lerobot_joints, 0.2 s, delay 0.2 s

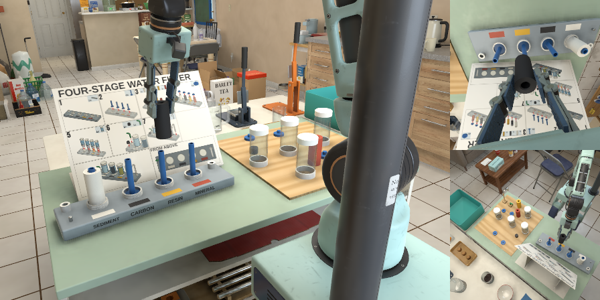R joints -17 8 3 101 -3 56 7, 502 161 244, 26 6 -96, -25 97 -1, 37. Torso joints 346. Base. Camera -300 415 483, 81 -43 -39, -47 -88 -2
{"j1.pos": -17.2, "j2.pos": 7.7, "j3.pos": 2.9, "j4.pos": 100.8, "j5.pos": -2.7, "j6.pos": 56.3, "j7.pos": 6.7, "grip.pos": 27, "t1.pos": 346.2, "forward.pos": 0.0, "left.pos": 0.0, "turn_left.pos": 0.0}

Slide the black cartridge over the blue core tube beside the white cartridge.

{"j1.pos": -21.9, "j2.pos": 13.5, "j3.pos": 6.8, "j4.pos": 96.1, "j5.pos": -3.7, "j6.pos": 54.9, "j7.pos": 6.9, "grip.pos": 20, "t1.pos": 346.2, "forward.pos": 0.0, "left.pos": 0.0, "turn_left.pos": 0.0}
